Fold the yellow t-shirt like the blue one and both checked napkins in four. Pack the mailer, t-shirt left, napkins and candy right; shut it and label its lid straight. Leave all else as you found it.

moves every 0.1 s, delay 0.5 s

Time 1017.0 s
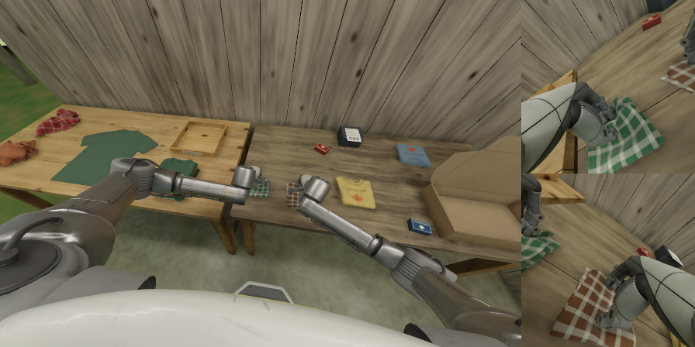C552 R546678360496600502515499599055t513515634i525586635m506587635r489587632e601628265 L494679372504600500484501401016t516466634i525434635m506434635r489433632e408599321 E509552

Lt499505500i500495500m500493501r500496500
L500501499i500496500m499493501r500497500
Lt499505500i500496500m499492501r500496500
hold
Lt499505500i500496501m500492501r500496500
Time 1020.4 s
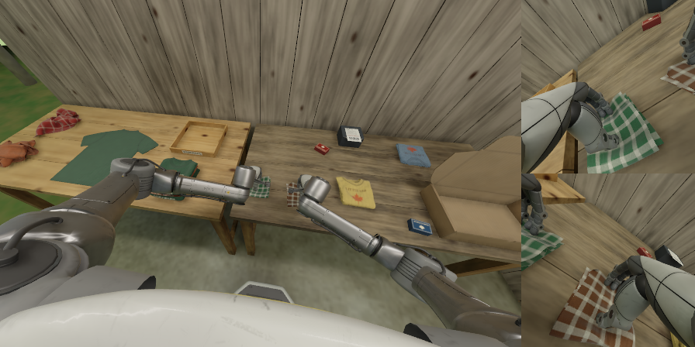C552 R546678360496600502515499599055t513515634i525586635m506586635r489587632e601628265 L494679372504600500484501401042t514477634i525421636m507416635r489423632e407599321 E509552

R499500491m500499500 L498501491
R498500489m500499501 L498500489
R498500488 L498500488
R498501488 L498500487r500501500
R498501488499500500500 L498500488
R498501488m500498500 L499500488
R498501490 L499500490
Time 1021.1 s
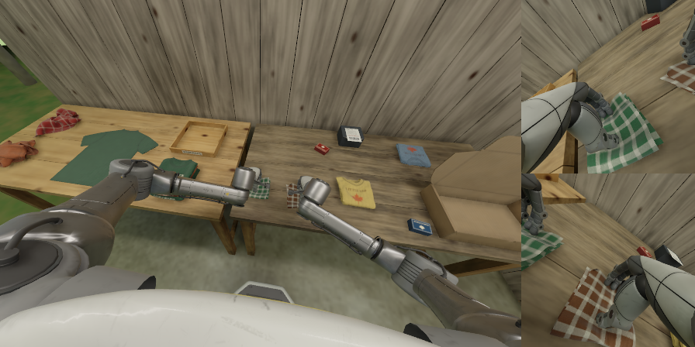C552 R546678357496600502515499599055t513515634i525586635m506587635r489587632e601628263 L494679369504600500484501401041t514476634i525421636m507417635r489424632e407599320 E509552

R499501491 L499500491
R499501494 L499500494
hold
hold
R500500499
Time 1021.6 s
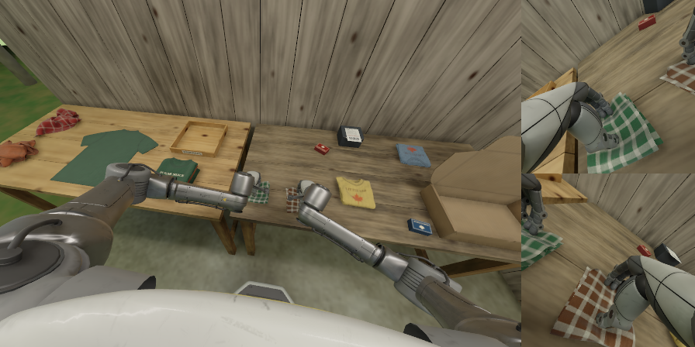C552 R545678352497600502515499599055t513515634i525586635m507587636r489587632e602630259 L493679364504600500484501401041t514476634i525422636m507417635r489425632e404601318 E509552

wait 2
L500501499
hold
R500499497 L499500497
R499499495500501500500 L499500493
R498500492 L499500490
R498500490500501500500 L498500488
R499500489m500499499 L498500486
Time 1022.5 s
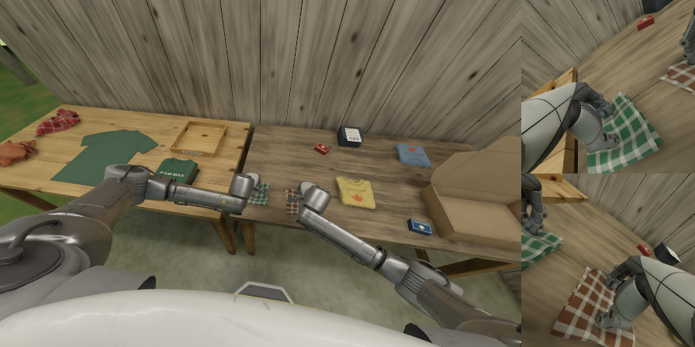C552 R545678350497600502515499599055t513515634i525586635m507586635r489587632e602630258 L493679362504600500484501401040t514476634i525422635m507417635r489425632e404602318 E509552

R498500488500502500500 L498500485
R498500487 L498501485
R498500486499502500500 L497501484
R498500486 L497501482
R497500486500502500500m500501500 L498501482
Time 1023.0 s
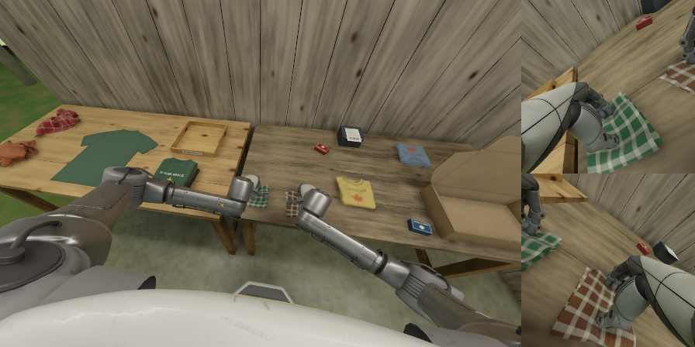C552 R544678347497600502517499599055t513515634i525586635m507586636r489587632e602631255 L492679358504600500484501401040t514476634i525422635m507417635r489425632e402602316 E509552

R498500485m500501501 L498501482
R498500485500502500500 L498501482
R498501485 L498501481
R497501486500501500500 L497500482
R498501486499502500500 L497500484
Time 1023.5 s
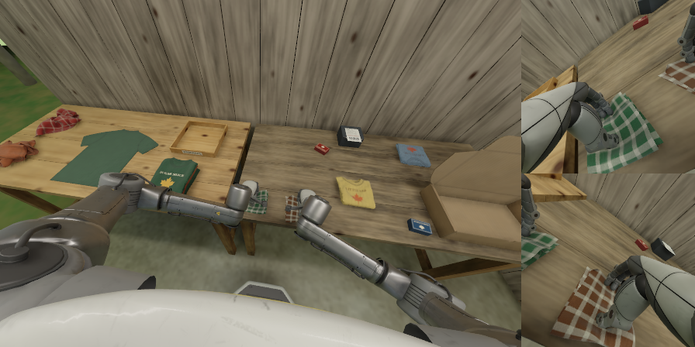C552 R543679340497600501520499598054t513515634i525586635m507585635r489587632e601633250 L491679350504600500484501401040t514476634i525422636m507417635r489425632e400605313 E509552

R498501487 L498501485i500501500
R498501488500501500500 L498501485
R498501489500501500500 L498500486
R499500490 L499500488m500501500
R499501491499501500500 L499501490
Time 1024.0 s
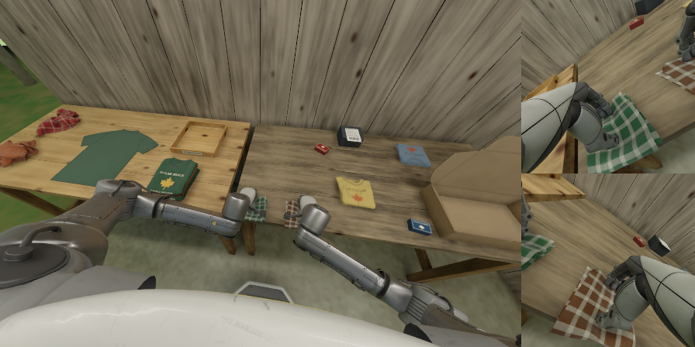C552 R542679333497600502523499597055t513515634i525586635m507587635r489587632e600635244 L489679341504600500484501401040t514476634i525422636m507417635r489425632e397608309 E509552

R500501494m500499500 L499501493t500499500
hold
Rm499498500
Lm500501500
hold
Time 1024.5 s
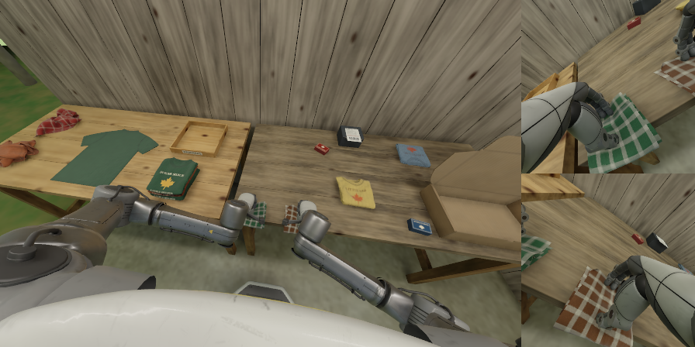C552 R541679327497600502525499597055t513515634i525586635m507587635r489587632e599637240 L488679335504600500484501401040t514476634i525422635m507417635r489425632e396610306 E509552

hold
R500497499 L500497499r500501500
R500493500m500499500 L500493499
R501491500m501500500 L501490499t499503500i500498500m500502500r500494500
R501490500m501501500 L501489499
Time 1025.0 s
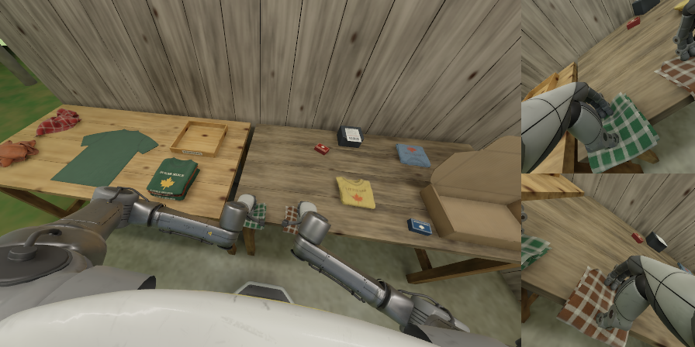C552 R541679326497600502526499597055t513515634i525586635m506586635r489587632e599637239 L488679334504600500484501401039t514475634i525422635m507418635r489425632e395610305 E509552

R500489499 L500489499t499506500i500494500m500498500r500492500
R500489499t500499500i500501500m500502500r500502500 L500489499501500500500t500502500i500499500m499500500r500498500
R500491498503500500500m500502500 L500491498503500500500t499504500i500497500m500497501r500496500e500498502
R500493496506499500500t500498500i500502500m500502500 L500493496506500499500t500501500i500499500m500499500r500499500e499501499
R499494491510498499500t500498500i500502500m500502500r500502500 L499494491510500498500t499504500i500496500m500496500r500496500e497506491
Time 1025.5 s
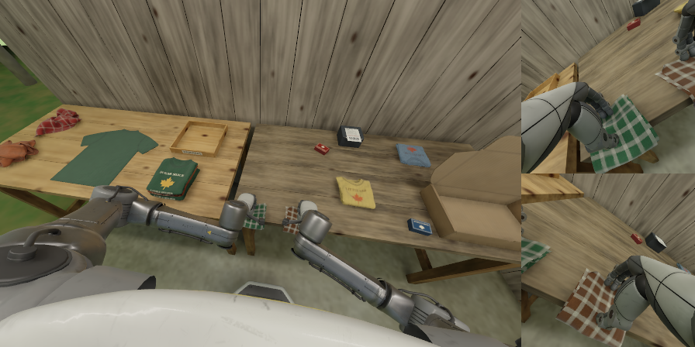C552 R541676326497600502526499597054t513515634i525586635m506585635r489587632e599637239 L488676333504600500484501401040t514476634i525421636m507419635r489422632e395610305 E509552

R499495485513498498500m500501500r500501500 L498494485513500497500t500501500i500499500m500499500r500499500e495511484
R498495478515497498500t500497500i500502500m500502500r500502500 L497494479514500496500t499504500i500497500m500497500r500497500e494513481
R497495474515497498500t500499500r500501500e510497467 L496496475515500496500t500501500i500499500m500499500r500499500e494515479
R496496471516497499500t500497500i500503500m500503500r500503500e509495465 L496497473516500496500t499504500i500496500m500496500r500496500e495515477
R496498470516497499500t500499500i500501500m500501500r500501500e508494463 L496498472516501496500t500501500i500499500m500499500r500499500
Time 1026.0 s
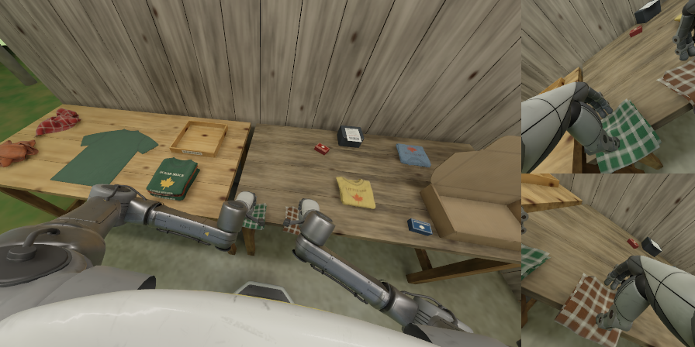C552 R541671325497600508525493597058t513514634i525588635m507588635r489589632e600637238 L488671332505600506484507402048t513481634i525417636m507417635r489416632e394609305 E509552

R497499471516497498500t499497500i500503500m500503500r500503500e507493465 L496498473515501496500t499504500i500496500m500496500r500496500
R497499474516497498500t500499500i500501500m500501500r500501500 L496499475515500497500t500501500i500499500m500499500r500499500
R497500479516497499500t499497500i500503500m500503500r500503500 L497501480515500497500t499504500i500496500m500496500r500496500
R498502484515497499500t500499500i500501500m500501500r500501500 L498502485515500496500t500501500i500499500m500499500r500499500
R499505488513497499500t500497500i500502500m500503500r500503500 L499504489514501496500t499504500i500496500m500496500r500496500
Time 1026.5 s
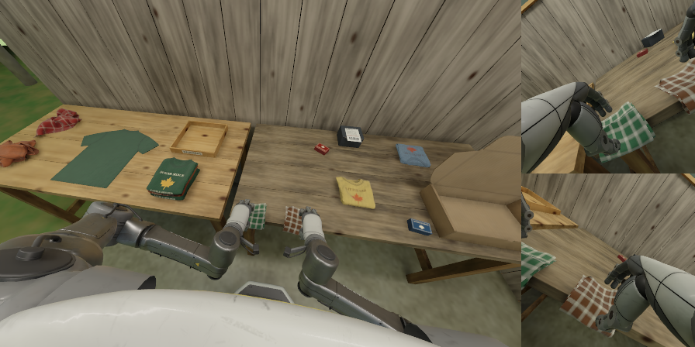C552 R540668314500594535519466592064t512511634i525591635m507591635r489592632e604635222 L486669322512594533485535407056t513485634i525413636m507413635r489412632e391616295 E509552

R500508491512498499500t500499500m500501500r500501500 L498507491512501497500t500502500i500498500m500499500r500498500e504506494
R500511493512499499500t500497500i500502500m500502500r500502500 L498510492511501498500t499505500i500495500m500496500r500495500
R500513493511499499500t500499500r500501500 L499512493510501498500t500502500i500498500m500498500r500498500
R499514494510499500500t500498500i500502500m500503500r500502500 L499514494510501498500t499504500i500496500m500495500r500496500
R499515494510498500500m500501500 L499515495510501498500m500497500
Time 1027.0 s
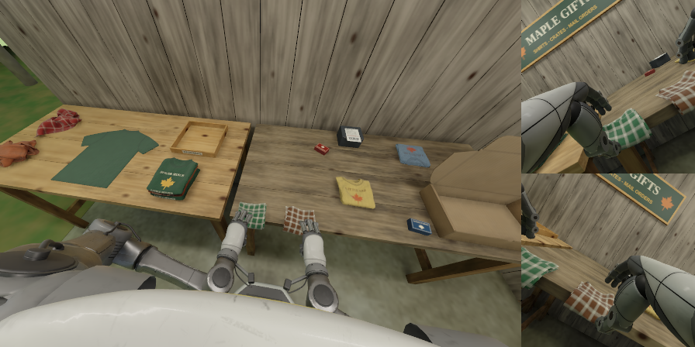C552 R538668305500580560513440579069t512508634i525594635m507594635r489594632e607632208 L485668313518579558488560421063t512489634i525410636m507409635r489409632e391623285 E509552

R500515495509499499500t500498500i500502500m500502500r500502500 L499516496509501497500t500503500i500497500m500497500r500497500
R501516497508499499500m500501500 L499516497508501498500t500503499i500498500m500498500r500498500
R500515498507499500500t500498500i500502500m500502500r500502500 L499515497507501498500i500498500m500498500
R500514498507500500500 L499514497506501498500t500502500i500498500m500498500r500498500e511507497
R500513498506500499500t500498500i499502500m500502500r500502500 L500513498506500499500e511507498
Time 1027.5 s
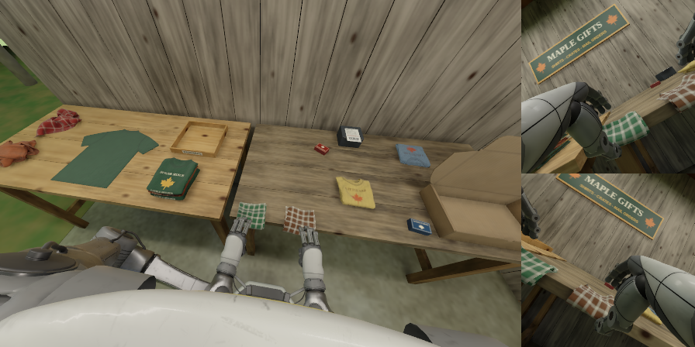C552 R538674302500565576511425565075t511506634i525596635m507597635r488597632e608632207 L484674310523565573490576436074t511494634i525404636m507404635r488403632e394627281 E509552

R500512498505499499500 L500511499505500499500
R500507499i500501500 L500507499
Rt500499500 L500502499
hold
R500499499
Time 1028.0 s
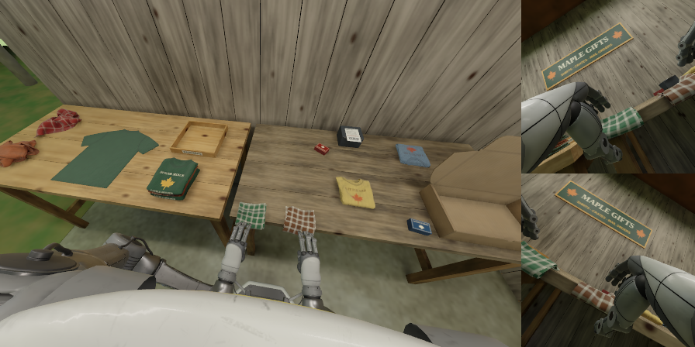C552 R538682301500553585509415553079t511504634i525599635m507599635r488600632e604634211 L484682309527553581492585448081t511498634i525401636m507401635r488400632e399631278 E509552

hold
hold
hold
L500500500501500500500
hold
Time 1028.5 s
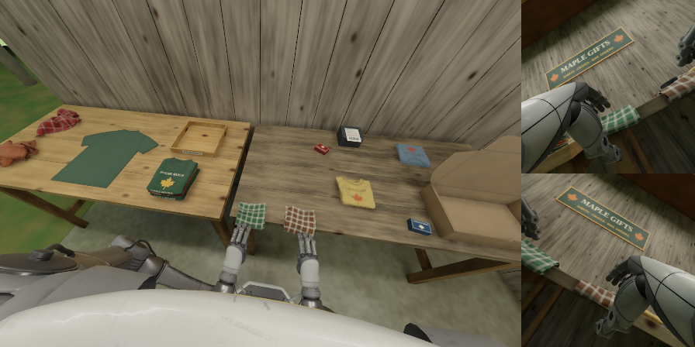C552 R538684300499550587508414550082t511502634i525600635m507600635r488601632e603636213 L484684309527550582493586450081t511498634i525400636m507400635r488400632e402633277 E509552

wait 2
R500499504 L500499503
R501499508 L501499508
R501499512 L502499512
R501499514 L502499514
R501499516501500500500 L502499516
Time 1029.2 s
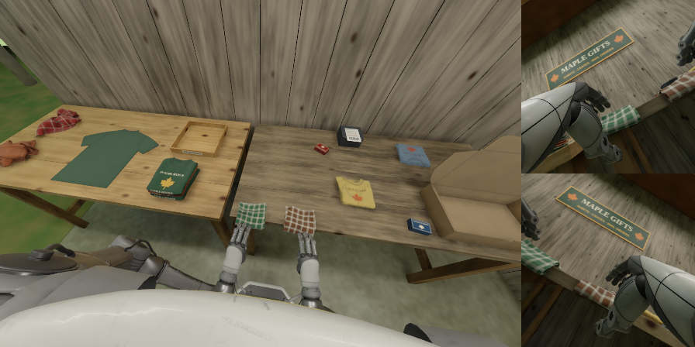C552 R538684300499550586508414550082t511502634i525600635m507600635r488601632e603635213 L484684309527549583493587451081t511498634i525400636m507400635r488400632e402633277 E509552

R501499517 L503499517
R501499518 L503499517
R501499517 L503499517e503495512
R501499516 L502499516
R502499515 L502498514499500500500
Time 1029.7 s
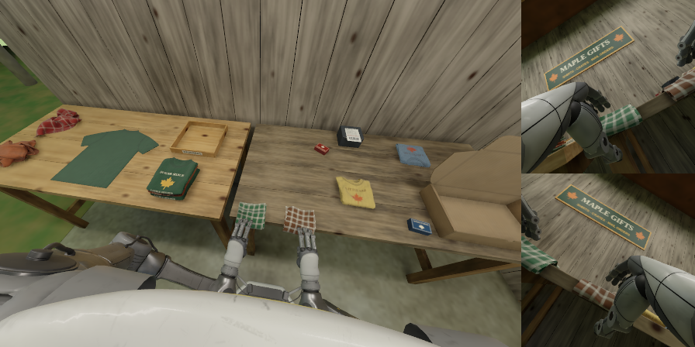C552 R539684306499550587508414550082t511502634i525600635m507600635r488601632e603636216 L485684315527549583493587451081t511498634i525400636m507400635r488400632e402632279 E509552

R502499512 L502498512
R501499509 L501499509
R500499505 L501500505
L500499501
hold
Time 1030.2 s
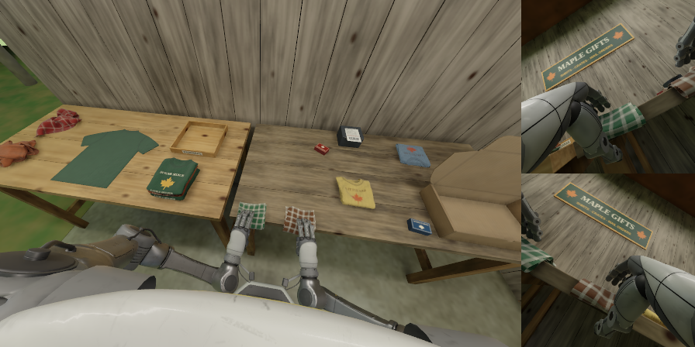C552 R539684316499549587508413549082t511502634i525600635m507600635r488601632e602637222 L487684325527549583493587451081t511498634i525400636m507400635r488400632e404630284 E509552

hold
hold
hold
Rt500501500r500498500 L500499499t500498500i500502500m500502500r500502500
R499499498t500506500i500497500m500498500r500495500 L500499498t500498500i500501500m500501500r500505500
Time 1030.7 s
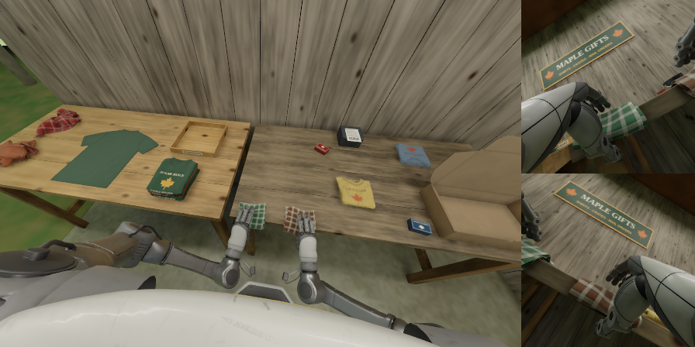C552 R540684320499549587508413549082t511502634i525600635m507600635r488601632e601637225 L487684328527550582493586450081t511498634i525400636m507400635r488400632e404630286 E509552

R499498497t500502500i500499500r500500499 L500498497t500491500i500504500m500503500
Rt501504500i500496500m500495500r500499500 Lt500499500i500501500r500501500
R500498498t501504500i500495500m500495500r500496500 L499498498t500498500i500504500m500505500r500502500
R500498498t501505500i500495500m500495500 L499498498t500497500i500504500m500505500r500504500
R500499498t501505500i500495500m500495500r500495500 Lt500497500m500505500
R500499498t501505500i500495500m500495500r500495500 L500498498t501497500i500504500m500505500r500504500
R500498498t501504500i500495500m500495500r500495500 L500498497t500497500i500504500m500505500r500505500
R500498497i500499500m500499500r500494500 Li500504500m500505500r500505500
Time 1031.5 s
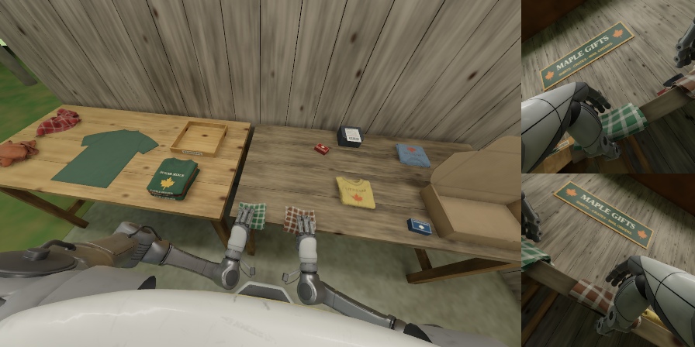C552 R540683319499549587508413549074t511506634i525597635m507596635r488598631e601637224 L487683328527550582493586450074t511493634i525403636m507403635r488404632e404630286 E509552

R500498497t500509500i500496500m500498500r500494500 L500498498t501497500i500504500m500505500r500505500
Rt500502500i500497500m500497500r500498500 L500498498t501495500i500505500m500505500r500505500
R499498499t500503500i500495500m500495500r500497500 L499498498t501496500i500505500m500504500r500505500
R499498498t500503500i500495500m500495500r500495500 L499498498t501495500i500505500m500504500r500505500
R500498498i500495500m500495500r500495500 L500498498t501496500i500506500m500504500
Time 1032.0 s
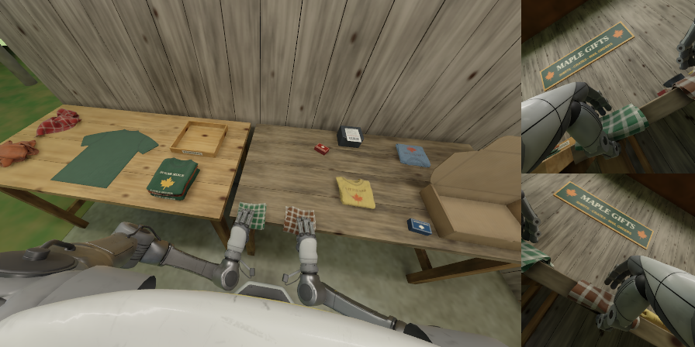C552 R540683318499550587508413549058t513514634i525589635m507588635r488589632e602637224 L487683327527550582492586450062t512489634i525410636m507412635r489411632e403629285 E509552

R500498498t501503500i500495500m500495500r500495500 L500498498t501496500i500506500m500504500r500504500
R500498498t501503500i500495500m500495500r500496500 L500498498t501496500i500505500m500504500r500504500
R500498498t501503500i500495500m500495500r500495500 L499498498t501495500i500505500m500504500r500505500
R500498498t501503500i500495500m500495500 Lt501495500m500504500
R499498498t501503500i500495500m500495500r500496500 L500498498t501495500i500504500m500504500r500504500
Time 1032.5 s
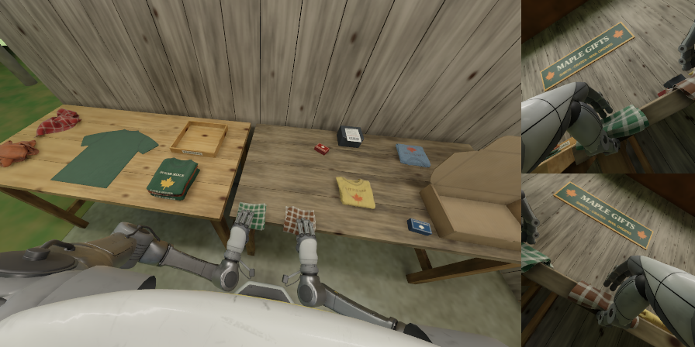C552 R540682318499550587508413549047t514520634i525582635m507583635r489582632e602637223 L487682326527550582493586450048t513483634i525418636m507419635r489419632e403629285 E509552

R499498498t501503500m500496500r500497500 L500498498t501495500i500503500m500503500
R500498498t501503500i500496500m500496500r500496500 L499498498t501495500i500504500m500504500r500504500
R500498498t501504500m500497500r500497500 L499498498t501495500i500503500
R500497498i500496500m500496500r500496500 L500498498t501495500i500504500m500504500r500504500
R500497498t501504500i500497500r500497500 L500497498t501495500i500503500m500504500r500504500
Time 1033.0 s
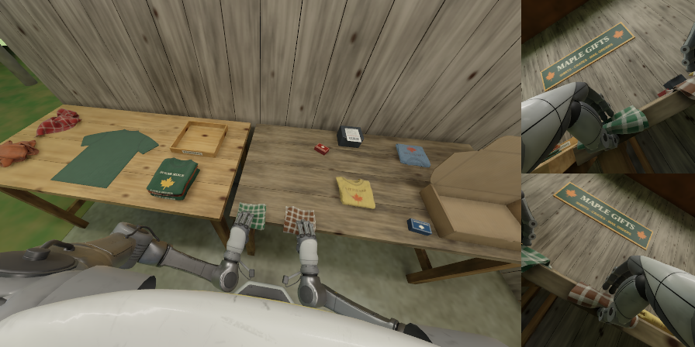C552 R540681317499550587508413549034t514524634i525574636m507575635r489575632e602636222 L487681326527550582493586450034t514476634i525426636m507426635r489425632e402629285 E509552

R500498498i500496500m500496500r500496500 L499497498t500496499i500504499m500502499r500505500
R499498498t501504500i500497500m500497500r500497500 L499498498t501489497i499508498m500504499r500507500
R499498498i500496500m500496500r500496500 L499498498t501483494i499511496m500505498
R500498498t501504500i500497500m500497500r500497500 L500498498t501485495i499509497
Lt501487496m500503499
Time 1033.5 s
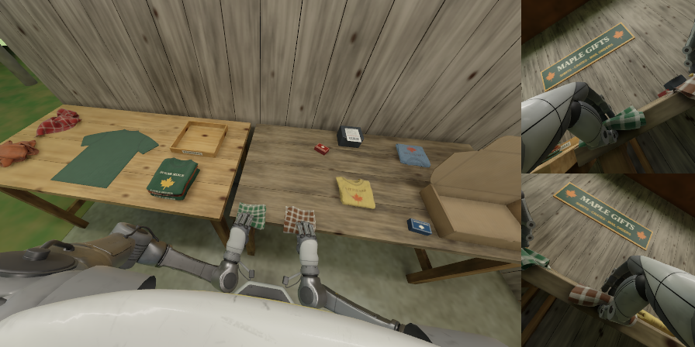C552 R540680316499550587508413549023t515529634i525568636m507568635r489569632e603636222 L487681325527550582493586450021t515468634i525431636m507431635r489431632e402629285 E509552

Rt501504501 L500499499t500488496
R500499499i500497500m500497500r500497500 Lt501488496i498510497m500502499r500501500
Rt501505500 L499499499t501487496m500503499
Rt501506498i500496499r500496500 Lt501487496r500502500
R500499499t501513496i499493497m500496498r500494500 L500499498t501487496i499511497
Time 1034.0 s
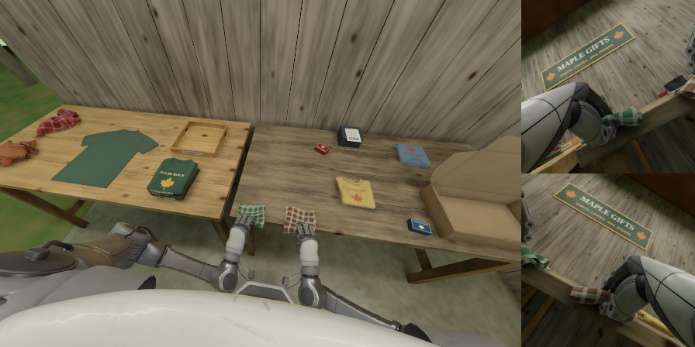C552 R539680316499550587508413549013t516534634i525563636m507563635r489564632e603636221 L487680324527550582493586450008t517460632i525435635m507436634r489438632e401629285 E509552

Rt502518494i498490497m500495498r500494500 Lt501487495
Rt502518494i498490497m499495498 L500499499t501487495i499512496m500503499
R500499499t502517493i498490496r500497499 Lt501487496r500501500
Rt502518493m500495498r500497499 Lt501488496
Rt502518493i498490496 Lt501487496i498513496m499503499
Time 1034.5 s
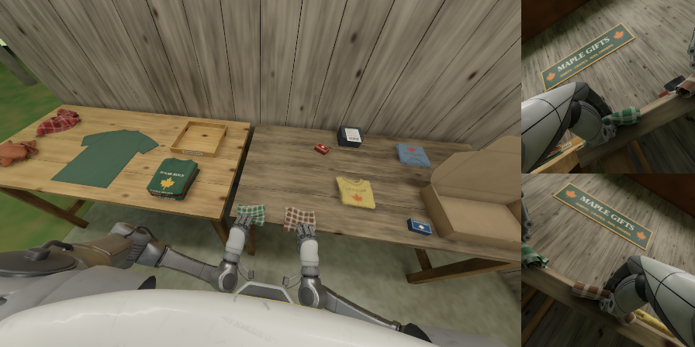C552 R540680316499549587508413549004t517539634i525560635m507561635r489560632e603636221 L486680324527550582493586450007t517460633i524435635m507437634r489440632e401629285 E509552

Rt502518494 Lt501486495m499503499
Rt502518493 Lt501486495m500503499r500501500
Rt502518493m499496498 Lt501486495m500503499
Rt502518493 Lt501486495
Rt502518494 Lt501486495i497514495
Rt502518494 Lt501487495
R499498499500501500500t502518493 L500498499t501487495m500503499
R500495500499501500500t502518493i499489496r500497499 L500495501499501501500t501486495
R500491502498500501500t502518493m500495498 L500490502498501501500t501487495
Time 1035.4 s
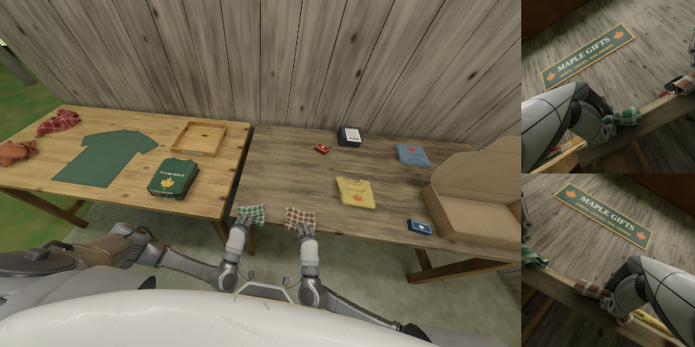C552 R540679316499549587508413549002t517541634i524559635m506558635r489556632e603636221 L486679324527550582493586450005t517458633i526435636m506439634r489442632e401629285 E509552

R500487503497500501500t502518493 L501487503497500500500t501487495e495493509
R501485504497500500500t502518493 L501485504497500500500t501486495
R501483504496500500500t502519493e509495501 L501483505497500501500t501487495
R501481505496500501500t502519493e508495501 L501482505496500501500t501487495r500501500
R501479505496500501500t502519493 L501480505496500501500t501487495
R501478505496500501500t502519493 L500478505496500501500t501487495
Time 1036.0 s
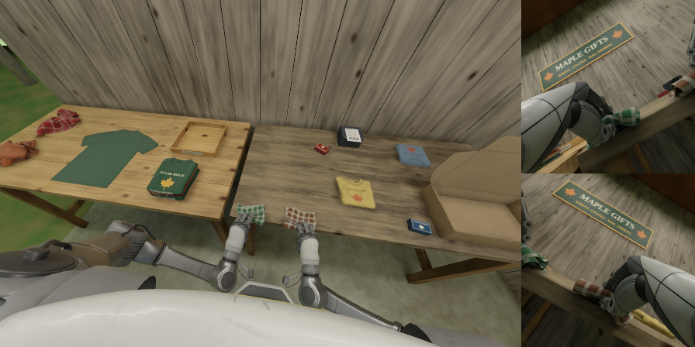C552 R540677316499552586509415551002t517541634i525559636m506559635r488556632e604635220 L487677325527552581491585448005t517458633i526435636m506440634r489442632e400627286 E509552

R500477504495500501500t502519493 L500476504495500500500t501487495
R501475504495500500500t502519493 L501475504495500500500t501487495e491487510
R501474504494500500500t502519493 L501475505495500501500t501487495
R501474505493501501500t502519493 L501474505494500501500t501487495
R501473505494501501500t502519493 L500473504493500501500t500490497
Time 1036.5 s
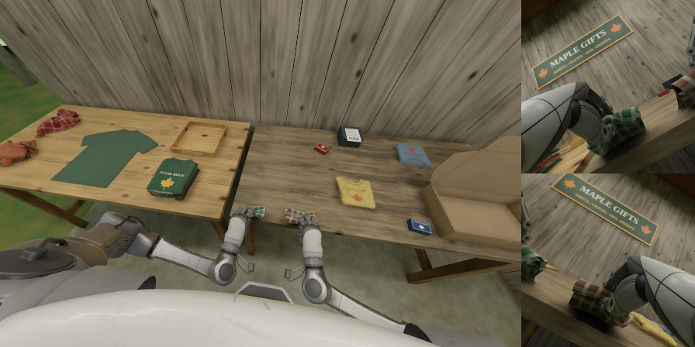C552 R540668319499558581510419558002t517541634i525559636m507558635r488556632e608633219 L487668327526559577490581442005t517458632i526434636m506440634r489443632e396622290 E509552

R500473504494500501500t502519493e502500505 L500473504493500501500t500490497e493487510
R500474503494500501500t502519493e502500508 L501474504494500501500t500490496m500503499e495487512
R501475503494500501500t502519493e501500509 L501475503494500501500t500489496e496489510
R501475503494500501500t502519493e499501510 L501476503495500501500t500489496e497490508
R501476502495501501500t502519493e499501512 L500476502495500501500t500489496e498490508
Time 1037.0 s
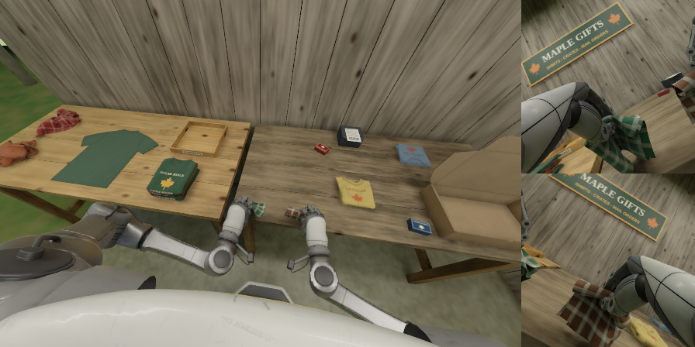C552 R541655322498568573511427568002t517541634i525559636m507558635r488556632e610632217 L487655330525568569489573433000t518455632i525439635m506440634r489443632e391616294 E509552

R500478501495501501500t502519493 L500478502495500501500t500489496i498510497r500501500e499491508
R500480501496500501500t502519493 L501480501496500500500t500489496m500504499e499492508
R500483502496500500500t502519493 L501483501496500500500t500489496
R500485501497500500500t502519493 L500485501497500501500t501488496i499511496
R500491500t502519493 L500491500t501488496
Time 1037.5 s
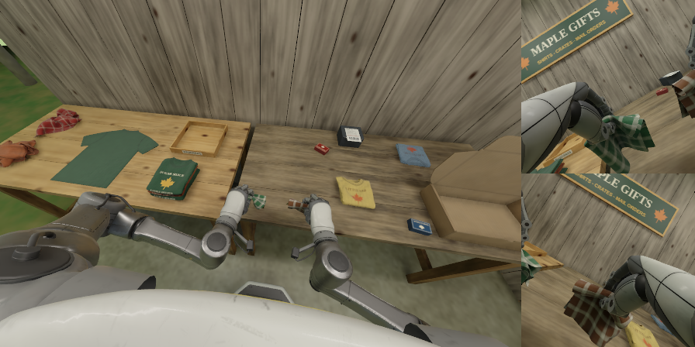C552 R541641324497576565512436576002t517541634i525559636m506558635r488556632e610632221 L488642332524576560487564424000t518455632i525439635m506440634r489443632e388610299 E509552

Rt502519493 Lt501487495i498511496m500504498r500501500
Rt502519493 Lt501487495
Rt502519493 Lt501487495
R500499499t502519493 Lt501487495
Rt502519493 L500500499499500500500t501487495
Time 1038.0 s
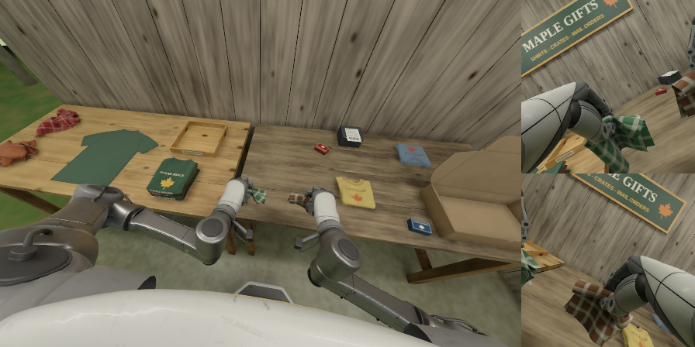C552 R541633324496581559513442580002t517541634i525559636m506558635r488556632e610632227 L488632333523581554486558420000t518455633i525440635m506440635r489444632e387605303 E509552

Rt502519493 Lt501487495
R500499499499500500500t502519493 Lt501487495
Rt502519493 Lt501487495
Rt502519493 Lt501487495
Rt502519493 Lt501487495 B500499500
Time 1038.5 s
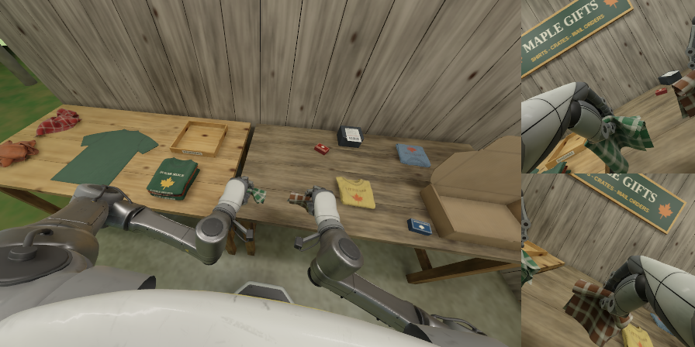C552 R541632324496581559513442580002t517541634i525559636m506558635r488556632e610632228 L488632333523581554486558420000t518455633i525440636m507441634r489445632e387605303 E509552

Rt502519493 Lt501487495 B501496500
Rt502519493 L500499499t501487495 B501490500
R501500499t502519493 Lt501487495 B502484500
Rt502519493 Lt501487495 B503477500
Rt502519493 Lt501487495 B504472500
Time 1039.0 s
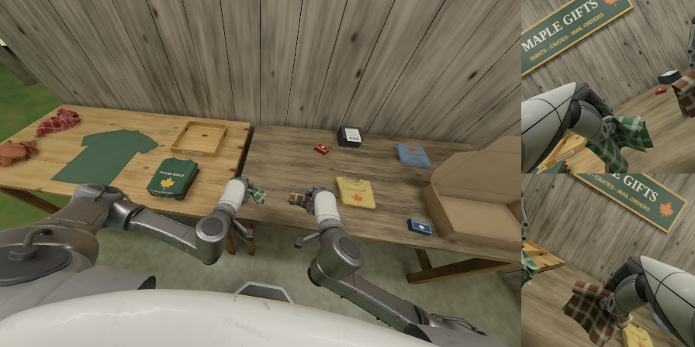C552 R541632324496581558513443581002t517541634i525559636m506558635r488556632e610632228 L488633333523581554486557419000t518455633i525440636m507441634r489445632e387605303 E509552

Rt502519493 Lt501487495 B505466501
Rt502519493 Lt501487495 B505461501
Rt502519493 Lt501487495 B506456501
Rt502519493 Lt501487495 B506452500
Rt502519493 Lt501487495 B507447500
